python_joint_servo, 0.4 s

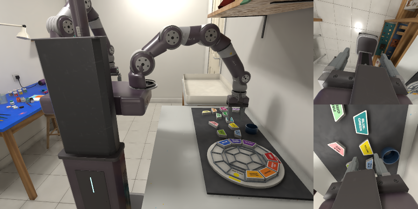R joints 76 52 24 67 0 37 -76, 171 -651 897, -1 1 -100, 0 -100 -1, 49. L joints -22 14 23 118 0 25 22, 343 71 1023, 0 0 -100, 0 -100 0, 94. Torso joints 794. Base. Camera -718 -346 1342, 92 12 -38, 11 -99 -4
right.servo_j([1.335, 0.906, 0.427, 1.168, -0.007, 0.653, -1.333])
right.gripper.move(0.049)
left.servo_j([-0.390, 0.238, 0.404, 2.068, 0.003, 0.431, 0.387])
left.gripper.move(0.094)
torso.move(0.794)
base.move(0.000, 0.000, 0.000)

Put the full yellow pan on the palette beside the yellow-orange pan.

right.servo_j([1.308, 0.959, 0.421, 1.127, 0.006, 0.643, -1.522])
left.servo_j([-0.389, 0.238, 0.404, 2.068, 0.003, 0.431, 0.386])
